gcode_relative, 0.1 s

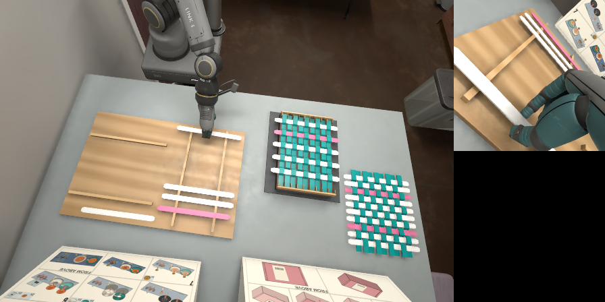R 426 199 32, 0 -1 -100, 100 -3 0, 5, tips 13 27 104, 13 53 105, 5 37 61. Base. Camera 717 257 690, -33 1 -94, -10 99 5

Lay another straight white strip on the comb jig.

G91 G1 X0.0 Y-0.1 Z4.0 A0.0 B0.0 C0.0 S2.7
